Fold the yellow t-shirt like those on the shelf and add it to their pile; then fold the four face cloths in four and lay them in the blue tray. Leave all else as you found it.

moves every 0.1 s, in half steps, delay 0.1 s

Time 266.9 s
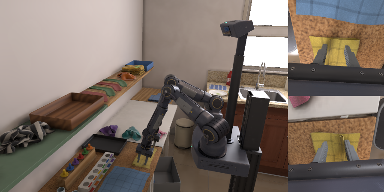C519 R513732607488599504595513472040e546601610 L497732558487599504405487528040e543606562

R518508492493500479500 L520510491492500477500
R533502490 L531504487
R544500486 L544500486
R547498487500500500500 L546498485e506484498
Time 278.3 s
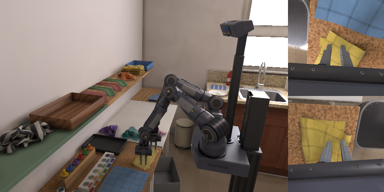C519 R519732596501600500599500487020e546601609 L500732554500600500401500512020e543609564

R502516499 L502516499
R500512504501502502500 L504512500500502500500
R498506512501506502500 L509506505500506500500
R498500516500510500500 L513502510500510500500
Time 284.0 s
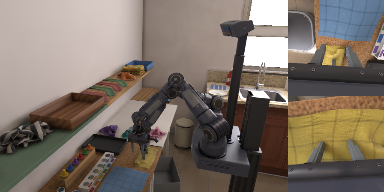C519 R503735582500600500472500404057e543609585 L490696536500600500404500528048e547585551

hold
R503502501500500500510
hold
R502502499500500500490
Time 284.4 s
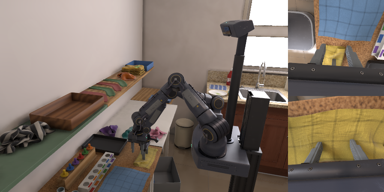C519 R503735583500600500472500404065e543609585 L490696536500600500404500528048e547585551

hold
hold
hold
R504502500500500500490
R504502500500500500495
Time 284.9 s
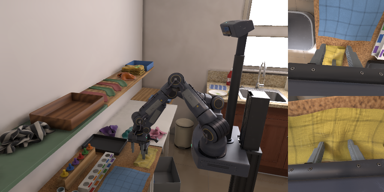C519 R503735583499600500472500404049e543609585 L490696536500600500404500528048e547585551

R504502500500498500503
R504502500500498500497
hold
hold
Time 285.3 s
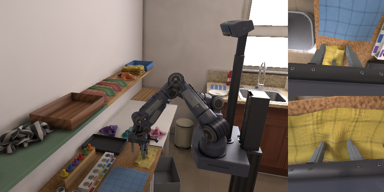C519 R503735583499600500472500404051e543609585 L490696536500600500404500528048e547585551

hold
R502502499499500498497
hold
R504502498500500500500
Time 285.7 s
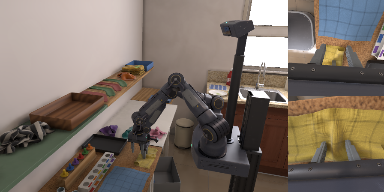C519 R503735583500600500472500404044e543609585 L490696536500600500404500528048e547585551

hold
R502502499500500500495
hold
hold
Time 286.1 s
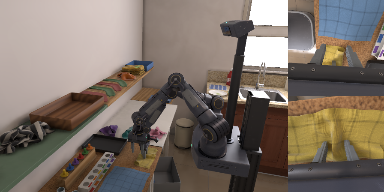C519 R503735582500600500472500404040e543609585 L490696536500600500404500528048e547585551

hold
R504502500500500500495
hold
hold
hold
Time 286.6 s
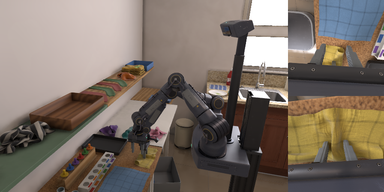C519 R503735582500600500472500404035e543609585 L490696536500600500404500528048e547585551

R504502500500500500496
hold
hold
hold
R502502499500500500496
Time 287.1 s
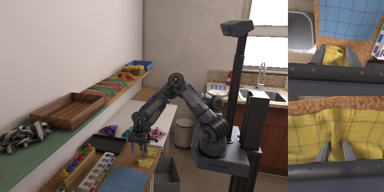C519 R503735583500600500472500404031e543609585 L490696536500600500404500528048e547585551

hold
hold
hold
R504502500500500500495
hold
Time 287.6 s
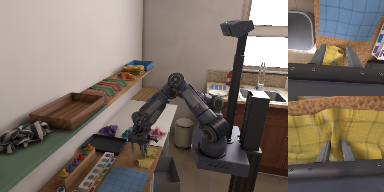C519 R503735582500600500472500404023e543609585 L490696536500600500404500528048e547585551

hold
hold
R504502500500498500496
hold
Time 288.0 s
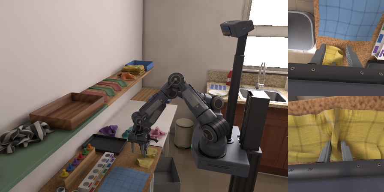C519 R503735583499600500472500404020e543609585 L490696536500600500404500528048e547585551

hold
hold
R502502499500500500495
hold
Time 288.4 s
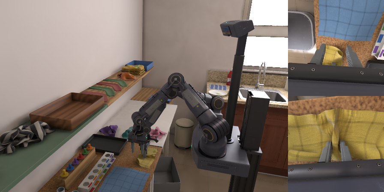C519 R503735583499600500472500404015e543609585 L490696536500600500404500528048e547585551

hold
hold
R504502498500500500496
hold
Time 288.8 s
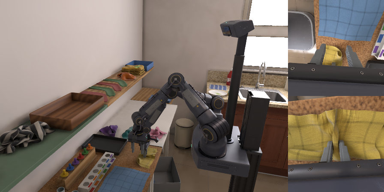C519 R503735582499600500472500404013e543609585 L490696536500600500404500528048e547585551

hold
hold
R503502501499500498493
R503502501499500498493
R504504500500500500495
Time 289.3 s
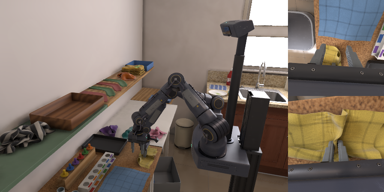C519 R503735582500600500472500404009e543609585 L490696536500600500404500528048e547585551

R504504500500500500495
hold
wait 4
R504504500502500499510
R504504500502500499505
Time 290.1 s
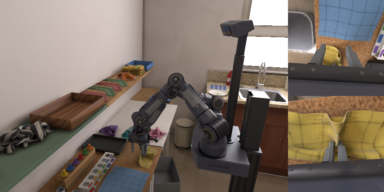C519 R503735582500600500472500404008e543609585 L490696536500600500404500528048e547585551

hold
hold
hold
hold
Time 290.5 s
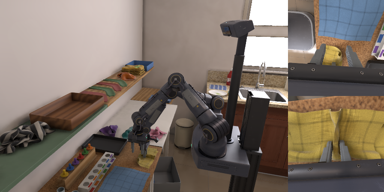C519 R503735582500600500472500404014e543609585 L490696536500600500404500528048e547585551

hold
hold
R504502500500500500505
hold
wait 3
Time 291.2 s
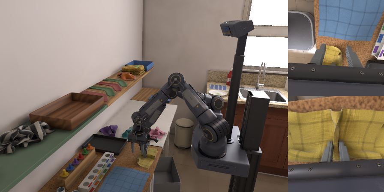C519 R503735582500600500472500404018e543609585 L490696536500600500404500528048e547585551

hold
R504502500500500500505
hold
hold
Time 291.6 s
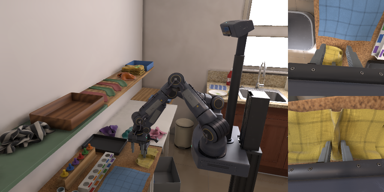C519 R503735582499600500472500404023e543609585 L490696536500600500404500528048e547585551

hold
R503502501500498500506
hold
hold
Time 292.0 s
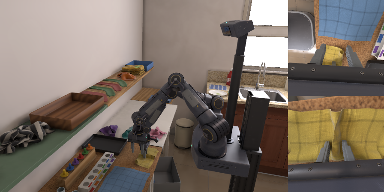C519 R503735582499600500472500404029e543609585 L490696536500600500404500528048e547585551

hold
R504502500500500500505
hold
hold
